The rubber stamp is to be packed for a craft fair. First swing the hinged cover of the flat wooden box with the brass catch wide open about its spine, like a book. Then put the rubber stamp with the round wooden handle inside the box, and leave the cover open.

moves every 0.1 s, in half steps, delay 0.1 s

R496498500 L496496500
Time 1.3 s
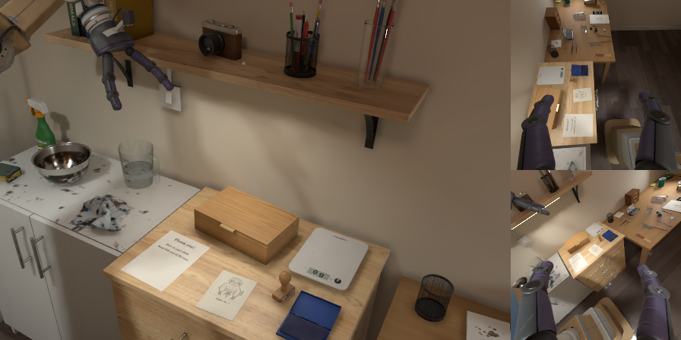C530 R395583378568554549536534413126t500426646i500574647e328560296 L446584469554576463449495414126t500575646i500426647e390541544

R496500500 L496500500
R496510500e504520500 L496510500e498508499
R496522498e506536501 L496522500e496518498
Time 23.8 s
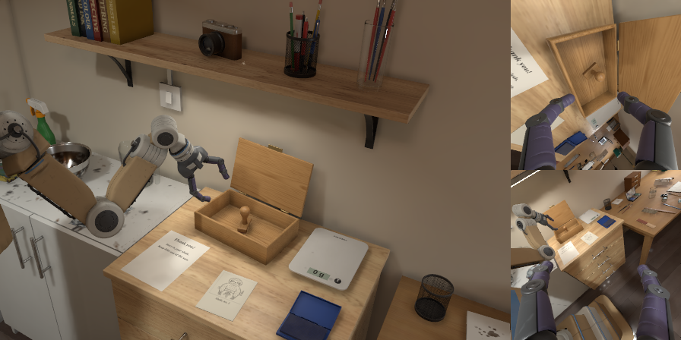C530 R395628378568554550536534413126t500426646i500574647e333610298 L477676529553582522560446559065t500541646i500459647e409673487

hold
hold
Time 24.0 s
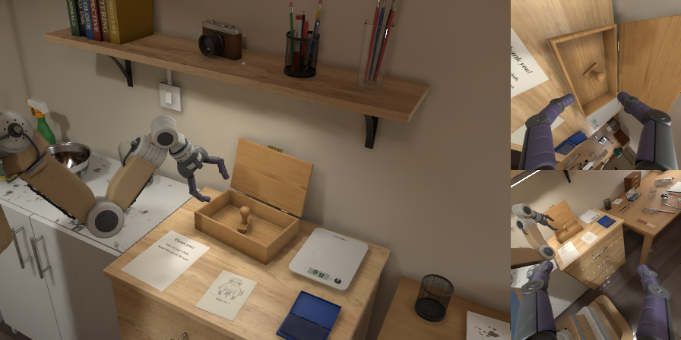C530 R395628378568554550536534413126t500426646i500574647e333610298 L477676529553582522560446559065t500541646i500459647e409673488

hold
hold
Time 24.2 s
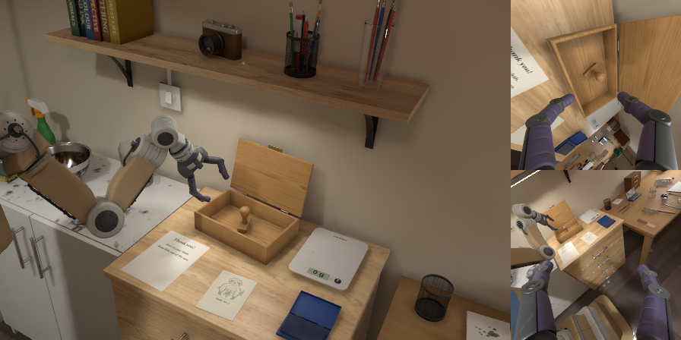C530 R395628378568554550536534413126t500426646i500574647e333610298 L477676529553582522560446559065t500541646i500459647e409673488

hold
hold
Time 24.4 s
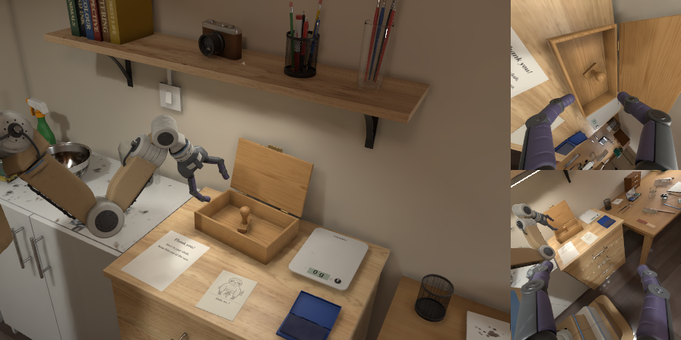C530 R395628378568554549536534413126t500426646i500574647e333610298 L477676529553582522560446559065t500541646i500459647e409673488

hold
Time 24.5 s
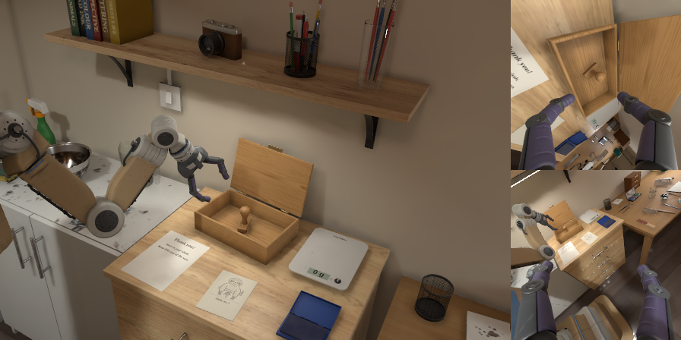C530 R395628378568554549536534413126t500426646i500574647e333610298 L477676529553582522560446559065t500541646i500459647e409673488

L496496498
done
